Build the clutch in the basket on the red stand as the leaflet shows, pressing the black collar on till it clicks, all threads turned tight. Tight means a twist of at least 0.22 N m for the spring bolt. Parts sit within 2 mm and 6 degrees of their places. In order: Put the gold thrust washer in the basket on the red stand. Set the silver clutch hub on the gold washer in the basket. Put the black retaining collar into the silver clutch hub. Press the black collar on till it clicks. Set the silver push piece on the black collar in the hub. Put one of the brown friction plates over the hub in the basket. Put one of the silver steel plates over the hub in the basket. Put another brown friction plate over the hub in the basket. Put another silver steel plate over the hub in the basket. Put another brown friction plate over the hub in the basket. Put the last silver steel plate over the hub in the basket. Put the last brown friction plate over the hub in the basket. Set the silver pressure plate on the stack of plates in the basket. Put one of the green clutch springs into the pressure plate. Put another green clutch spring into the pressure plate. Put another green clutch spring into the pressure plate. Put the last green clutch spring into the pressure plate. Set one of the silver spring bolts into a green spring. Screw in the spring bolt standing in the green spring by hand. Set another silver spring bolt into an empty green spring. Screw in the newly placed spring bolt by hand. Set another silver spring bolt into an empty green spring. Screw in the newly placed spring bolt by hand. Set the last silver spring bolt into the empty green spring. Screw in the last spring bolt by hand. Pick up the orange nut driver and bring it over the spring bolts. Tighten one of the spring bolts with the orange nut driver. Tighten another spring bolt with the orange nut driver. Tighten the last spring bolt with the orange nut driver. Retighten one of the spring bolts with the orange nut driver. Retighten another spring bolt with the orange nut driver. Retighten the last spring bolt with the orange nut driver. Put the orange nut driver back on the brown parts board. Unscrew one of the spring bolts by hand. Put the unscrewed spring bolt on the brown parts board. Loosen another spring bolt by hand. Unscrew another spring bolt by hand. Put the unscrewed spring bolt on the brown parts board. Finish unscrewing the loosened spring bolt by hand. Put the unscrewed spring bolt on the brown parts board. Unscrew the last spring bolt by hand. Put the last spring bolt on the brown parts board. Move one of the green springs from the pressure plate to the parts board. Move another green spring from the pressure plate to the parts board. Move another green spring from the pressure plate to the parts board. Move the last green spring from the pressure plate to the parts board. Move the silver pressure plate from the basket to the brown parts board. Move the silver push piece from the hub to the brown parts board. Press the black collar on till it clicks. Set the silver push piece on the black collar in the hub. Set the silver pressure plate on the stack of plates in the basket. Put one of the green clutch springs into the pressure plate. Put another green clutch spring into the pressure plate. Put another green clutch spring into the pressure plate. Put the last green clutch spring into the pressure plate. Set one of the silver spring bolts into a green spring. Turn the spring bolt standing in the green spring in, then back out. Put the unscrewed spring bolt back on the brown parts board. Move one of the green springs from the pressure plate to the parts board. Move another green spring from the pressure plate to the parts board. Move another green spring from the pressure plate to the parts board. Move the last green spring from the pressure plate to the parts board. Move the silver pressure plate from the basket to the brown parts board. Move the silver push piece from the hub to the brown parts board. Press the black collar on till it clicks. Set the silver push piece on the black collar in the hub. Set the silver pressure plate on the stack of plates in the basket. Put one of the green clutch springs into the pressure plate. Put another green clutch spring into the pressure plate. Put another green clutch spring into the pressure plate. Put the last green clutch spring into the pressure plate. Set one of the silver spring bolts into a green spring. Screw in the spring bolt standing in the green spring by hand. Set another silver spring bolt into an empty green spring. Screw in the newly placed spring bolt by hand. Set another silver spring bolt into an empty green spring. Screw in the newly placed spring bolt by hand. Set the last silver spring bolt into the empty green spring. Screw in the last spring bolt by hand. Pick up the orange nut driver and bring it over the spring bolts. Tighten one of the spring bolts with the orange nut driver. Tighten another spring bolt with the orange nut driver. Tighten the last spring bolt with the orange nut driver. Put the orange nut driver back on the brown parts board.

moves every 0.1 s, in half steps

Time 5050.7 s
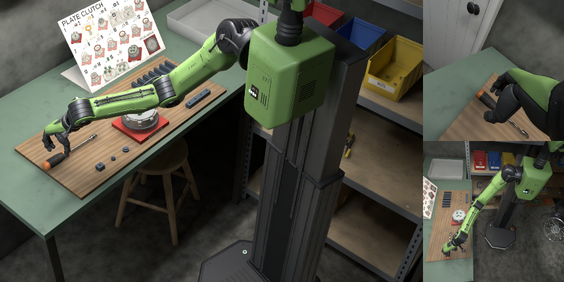C543 R389836599498600495414501550047t515516624i524579626m507579625r490540566e478789622

R496538506
R500518504498500502500t500499500
hold
hold
hold
hold
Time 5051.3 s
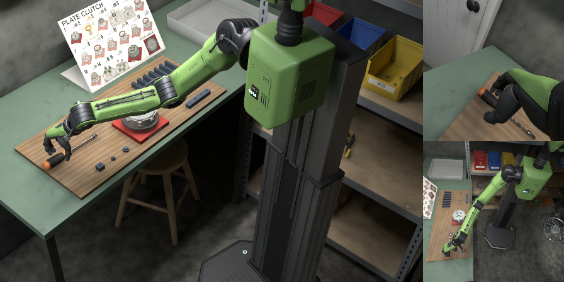C543 R389840599497600494414500550048t515515624i524579626m507578625r490540567e480790622

R498508500498500502500
R496518502
R496528504496500502500
R496528504496500502500
R498524502496500502500
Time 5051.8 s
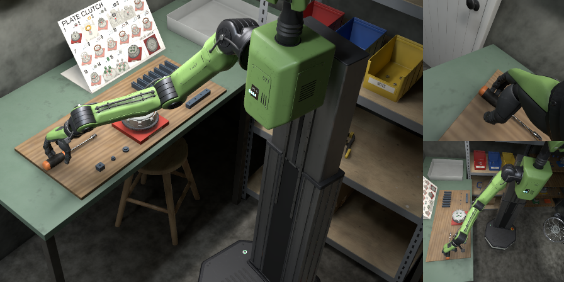C543 R388845600495600491414500550048t515515624i524579626m507578625r490540567e480791622

R498516500
R500512500498500502500
R502514500
Rm500502501
hold
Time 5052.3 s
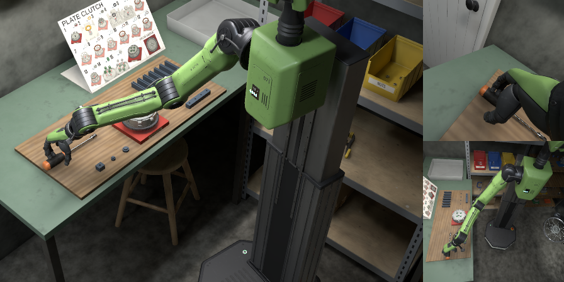C543 R388846600493599490413499550048t515515624i524578626m507577624r490540567e481791622

Rm499502502
hold
Rm499503502
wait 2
R506508496m500504502
R508506494
R512504491498500498500
R515506487
